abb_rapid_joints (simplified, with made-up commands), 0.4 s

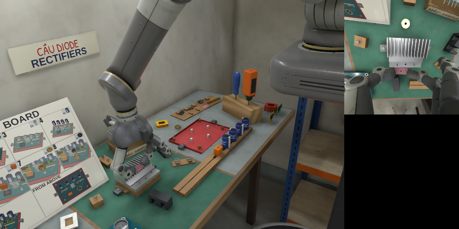R joints -74 63 -38 100 42 47 86, 452 363 81, 0 -6 -100, -4 -100 6, 24, tips 0 -26 158, 30 100 174, 0 22 160, -30 100 174. Torso joints 912. Base. Camera -41 796 570, 56 -70 -44, -80 -60 -7
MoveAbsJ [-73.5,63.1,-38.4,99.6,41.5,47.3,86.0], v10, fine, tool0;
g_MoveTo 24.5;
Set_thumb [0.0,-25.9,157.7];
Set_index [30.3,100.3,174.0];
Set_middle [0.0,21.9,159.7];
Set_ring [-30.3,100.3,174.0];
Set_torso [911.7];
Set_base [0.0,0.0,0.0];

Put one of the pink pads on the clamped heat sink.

MoveAbsJ [-72.9,65.1,-37.1,98.0,42.9,46.1,86.0], v50, fine, tool0;
g_MoveTo 9.2;
Set_thumb [0.0,-23.9,156.7];
Set_index [30.3,100.5,173.4];
Set_middle [0.0,17.6,158.0];
Set_ring [-30.3,100.5,173.4];
